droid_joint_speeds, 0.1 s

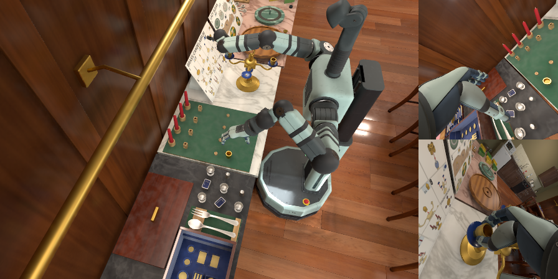R joints 113 -11 -15 50 68 -77 56, 553 -327 220, -1 0 -100, -52 -85 1, 22, tips 12 21 104, 21 56 105, 4 56 105, -8 36 47. L joints 170 70 47 115 84 -11 -50, 424 369 354, 0 0 -100, -100 -1 0, 81, tips 13 10 103, 18 -89 104, 3 -89 105, -11 -90 102. Torso joints 716. Base. Camera 388 1035 1344, 12 -55 -83, -98 -19 -2

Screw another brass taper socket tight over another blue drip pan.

[-0.64, 0.30, -1.26, -1.11, -1.65, -2.13, 2.42, 0.90, 0.000, 0.000, 0.000, 0.000, 0.000, 0.000, 0.000, 0.000, 0.000, 0.000, 0.000, 0.000, -0.02, -0.02, -0.01, -0.02, -0.02, 0.00, 0.00, 0.00, 0.000, 0.000, 0.000, 0.000, 0.000, 0.000, 0.000, 0.000, 0.000, 0.000, 0.000, 0.000, 0.000, 0.000, 0.000, 0.00]
